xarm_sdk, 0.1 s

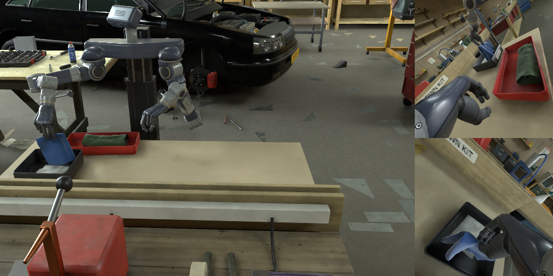R 605 -266 987, -7 0 -100, 100 -1 -7, 0, tips 11 37 125, 23 50 125, 5 53 127, -10 43 56, -22 41 51. L 404 128 938, 17 -21 -96, -60 76 -27, 14, tips 15 -32 124, 24 -61 125, 6 -61 125, -10 -40 66, -22 -39 60. Base. Camera 2215 504 1744, -90 -4 -43, -4 100 -1
right.set_servo_cartesian([604.8, -266.5, 986.6, -175.8, -0.1, 89.4])
right.set_gripper_position(0)
right.move_thumb(10.9, 36.8, 124.5)
right.move_index(23.4, 49.6, 124.6)
right.move_middle(5.3, 53.5, 127.0)
right.move_ring(-9.7, 43.3, 55.7)
right.move_little(-21.9, 41.4, 51.2)
left.set_servo_cartesian([403.5, 127.7, 938.2, -164.2, 0.1, -141.8])
left.set_gripper_position(124)
left.move_thumb(14.8, -32.0, 123.9)
left.move_index(24.0, -60.8, 124.8)
left.move_middle(5.9, -61.2, 125.2)
left.move_ring(-9.6, -40.0, 66.4)
left.move_little(-21.6, -38.8, 59.8)
base.move(0.0, 0.0, 0.0)

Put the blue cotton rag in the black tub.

right.set_servo_cartesian([596.5, -266.2, 976.8, -175.1, -0.1, 89.4])
right.move_thumb(17.9, 65.0, 112.1)
right.move_index(20.3, 38.9, 119.6)
right.move_middle(5.0, 37.2, 118.1)
right.move_ring(-9.9, 42.9, 55.8)
right.move_little(-21.3, 40.7, 51.5)
left.set_servo_cartesian([403.4, 127.8, 938.4, -164.2, 0.0, -141.8])
left.set_gripper_position(126)
left.move_thumb(14.9, -31.8, 123.9)
left.move_middle(5.9, -61.3, 125.1)
left.move_ring(-9.6, -40.1, 66.4)
left.move_little(-21.4, -38.7, 59.8)
base.move(0.0, -0.1, 0.0)
